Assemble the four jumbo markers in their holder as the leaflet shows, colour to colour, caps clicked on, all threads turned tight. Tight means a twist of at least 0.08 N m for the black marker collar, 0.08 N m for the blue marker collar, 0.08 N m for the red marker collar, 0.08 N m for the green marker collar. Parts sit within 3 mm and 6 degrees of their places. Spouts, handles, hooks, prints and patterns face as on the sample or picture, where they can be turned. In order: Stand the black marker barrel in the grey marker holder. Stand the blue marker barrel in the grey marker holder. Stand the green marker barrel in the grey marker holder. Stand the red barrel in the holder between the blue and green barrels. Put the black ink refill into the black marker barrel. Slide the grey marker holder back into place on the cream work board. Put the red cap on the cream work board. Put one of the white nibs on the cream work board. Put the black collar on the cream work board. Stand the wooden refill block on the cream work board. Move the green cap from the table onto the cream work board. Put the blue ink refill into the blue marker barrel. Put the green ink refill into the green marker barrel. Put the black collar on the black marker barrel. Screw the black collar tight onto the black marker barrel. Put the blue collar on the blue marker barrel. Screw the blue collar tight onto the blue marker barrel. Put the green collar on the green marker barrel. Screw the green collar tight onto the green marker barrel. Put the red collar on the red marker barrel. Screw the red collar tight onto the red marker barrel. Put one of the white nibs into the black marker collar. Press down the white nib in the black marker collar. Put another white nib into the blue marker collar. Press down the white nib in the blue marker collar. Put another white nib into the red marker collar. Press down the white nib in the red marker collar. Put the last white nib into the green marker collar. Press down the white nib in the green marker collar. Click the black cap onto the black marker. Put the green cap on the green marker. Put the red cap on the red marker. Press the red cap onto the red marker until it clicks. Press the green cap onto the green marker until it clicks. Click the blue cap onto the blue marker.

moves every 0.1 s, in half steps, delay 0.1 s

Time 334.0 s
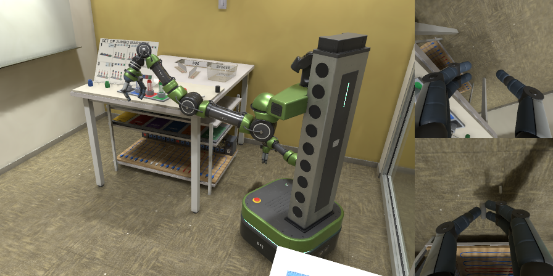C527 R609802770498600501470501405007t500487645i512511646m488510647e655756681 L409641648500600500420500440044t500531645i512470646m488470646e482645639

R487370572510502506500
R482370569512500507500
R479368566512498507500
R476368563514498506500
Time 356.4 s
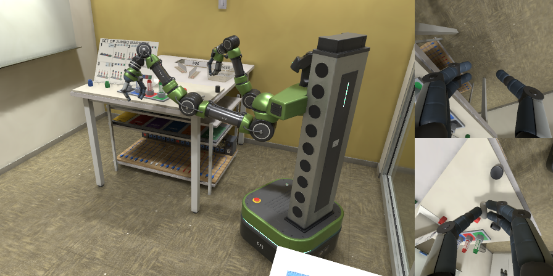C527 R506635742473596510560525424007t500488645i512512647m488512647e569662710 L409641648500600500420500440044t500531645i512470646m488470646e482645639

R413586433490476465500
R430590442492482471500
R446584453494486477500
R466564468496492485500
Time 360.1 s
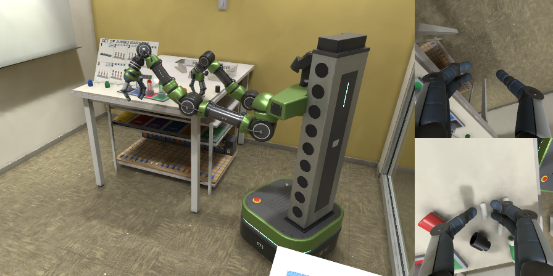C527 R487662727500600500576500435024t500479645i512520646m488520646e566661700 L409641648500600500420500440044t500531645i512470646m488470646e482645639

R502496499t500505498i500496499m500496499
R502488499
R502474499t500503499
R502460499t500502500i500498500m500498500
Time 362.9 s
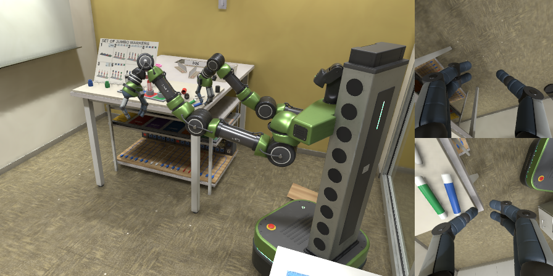C527 R498654671500600500577500436021t500481645i512518646m488518647e578651644 L420641592500600500420500440044t500531645i512470646m488470646e493645583

hold
hold
hold
hold
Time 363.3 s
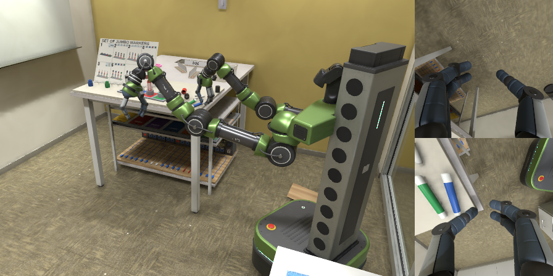C527 R498653670500600500577500436021t500481645i512518646m488518647e578651643 L420641591500600500420500440044t500531645i512470646m488470646e493645583

R522494506502504508500t500493500i500507500m500507500
R545492513504508513500t500485500i500515500m500515500
R572496522506514523500t500477500i500523500m500523500
R592506526508520529500t500473500i500527500m500527500
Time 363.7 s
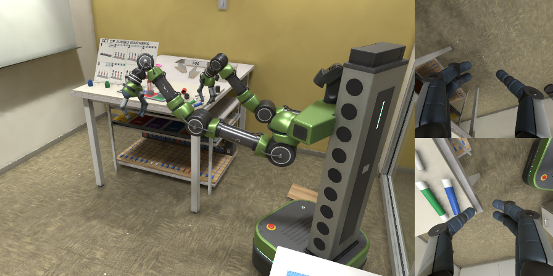C527 R501652671495600501575505434038t500472646i512527647m488527647e577656644 L420641591500600500420500440044t500531645i512470646m488470646e493645583

R605520529508526535500t500472500i500529500m500529500
R614534531508530537500t500472500i500528500m500528500
R615552533508532535500t500474499i500527499m500527499
R615566535507534533500t500483499i500518499
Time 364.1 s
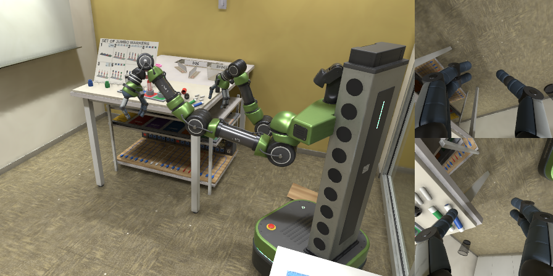C527 R517656676476597508562522425104t500439646i512560647m488560647e579679647 L420641591500600500420500440044t500531645i512470646m488470646e493645583

R611582536505538532500t500490499m500510499
R609592534504540530500
R605602535501540527500t500499500
R601608535500540523500
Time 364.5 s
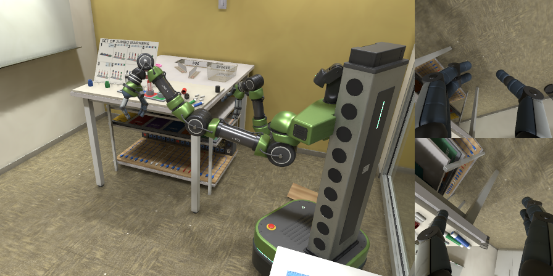C527 R535669682461590518539534415126t500425645i512574646m488574646e588703648 L420641591500600500420500440044t500531645i512470646m488470646e493645583

R598614533497540519500
R596616532497540518500
R594616532497540513500
R593616530496540509500
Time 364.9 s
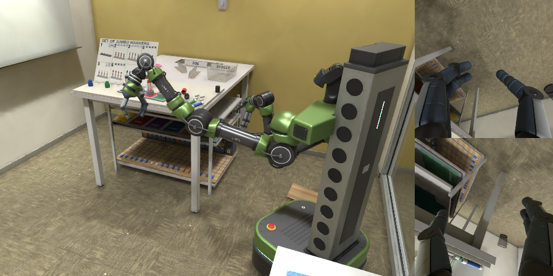C527 R550687687455585527515537408126t500425645i512574646m488574646e603725646 L420641591500600500420500440044t500531645i512470646m488470646e493645583

R593616530495540505500
R593616530495538504500
R591616531494536502500
R591616529494536500500
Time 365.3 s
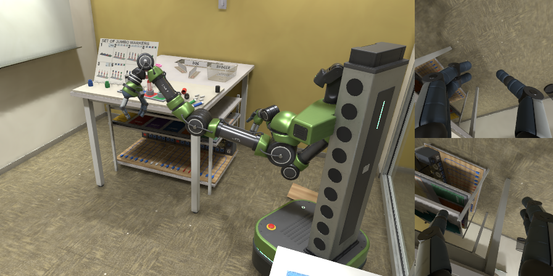C527 R566707692458584534493535406126t500425645i512574646m488574646e621741642 L420641591500600500420500440044t500531645i512470646m488470646e493645583

R593614528495536497500
R595614528495536497500
R595612528495536495500
R594612526494536493500
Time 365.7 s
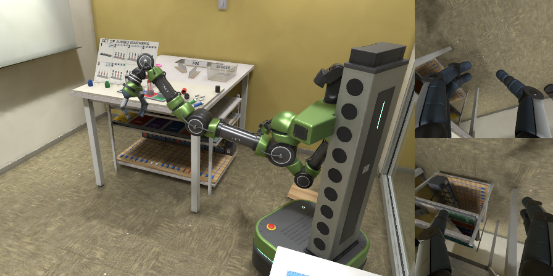C527 R581726697466586539474532409126t500425645i512574646m488574646e640751636 L420641591500600500420500440044t500531645i512470646m488470646e493645583

R596612525495534491500
R598612525495534491500
R600610522495532489500
R600608522495532489500
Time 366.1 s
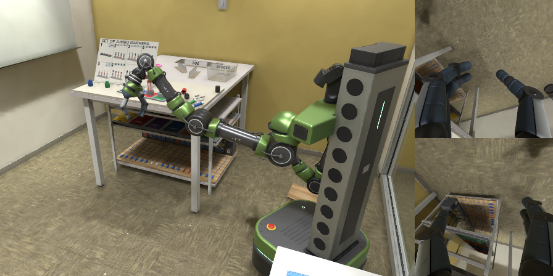C527 R597744701478588542458530414126t500425645i512574646m488574646e657755629 L420641591500600500420500440044t500531645i512470646m488470646e493645583

R599608520494532487500
R601608520494530487500
R603608519494530487500
R604608517494528487500
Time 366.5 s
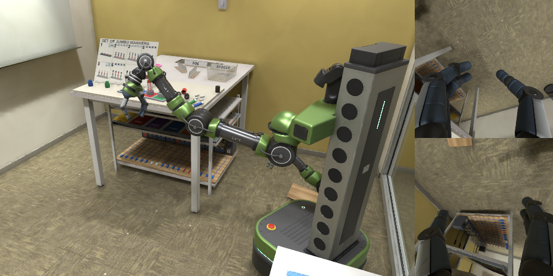C527 R613762704492591542446531422126t500425645i512574646m488574646e669756622 L420641591500600500420500440044t500531645i512470646m488470646e493645583

R604606515494528487500
R604606515494528485500
R604606515494528485500
R604606515494526485500
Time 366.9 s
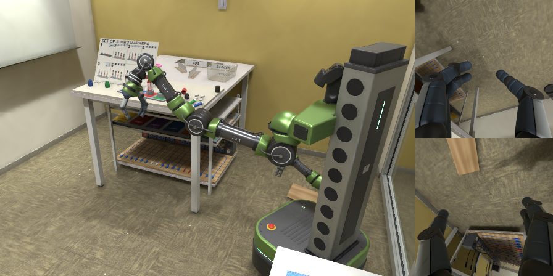C527 R631780707505592538436533430126t500425645i512574646m488574646e676756615 L420641591500600500420500440044t500531645i512470646m488470646e493645583

R606606515494526485500
R606604515492524486500
R606604516492524486500
R607604518490524486500
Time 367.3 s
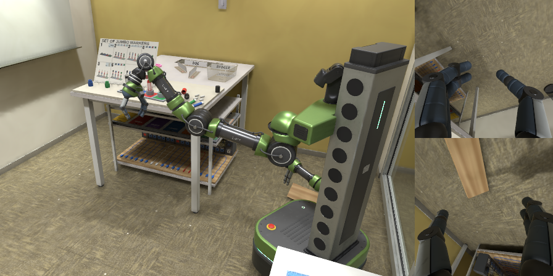C527 R648798709518593533430535438126t500425645i512574646m488574646e677755611 L420641591500600500420500440044t500531645i512470646m488470646e493645583

R603602519491522488500
R600596522491520488500
R587582522493516491500
R570566520494514493500
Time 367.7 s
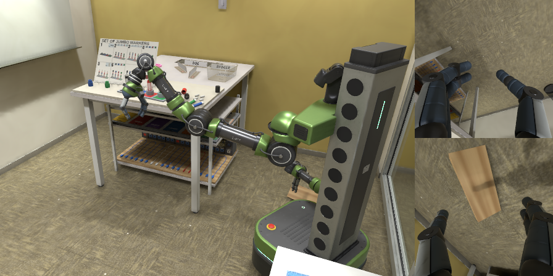C527 R665814712528593524425537445126t500425645i512574646m488574646e674755611 L420641591500600500420500440044t500531645i512470646m488470646e493645583

R545544513
R523522508
R509508502
hold
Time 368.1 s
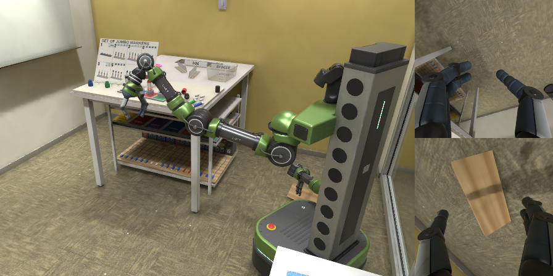C527 R673822714531593521423537448126t500425645i512574646m488574646e672756614 L420641591500600500420500440044t500531645i512470646m488470646e493645583

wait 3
R498500501
R496502501
hold
hold
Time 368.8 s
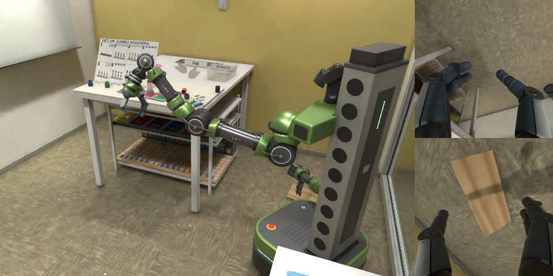C527 R673822714531593521423537448126t500425645i512574646m488574646e671756615 L420641591500600500420500440044t500531645i512470646m488470646e493645583

hold
R508498506495498505500t500504500i500496500m500496500
R516496514489496511500t500512500i500487500m500488500
R526494526482494519500t500512500m500488500
R534494534476492525500t500511500i500488500m500489500
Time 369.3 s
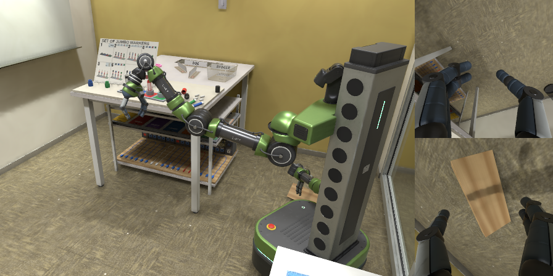C527 R673822715529594519423534447123t500429646i512569647m488569647e671756615 L420641591500600500420500440044t500531645i512470646m488470646e493645583

R541494543473490530500t500511500i500488500m500489500
R546496546470488533500t500511500i500488500m500488500
R546498547470488533500t500511500i500488500m500488500
R546502546468488534500t500511500i500488500m500488500
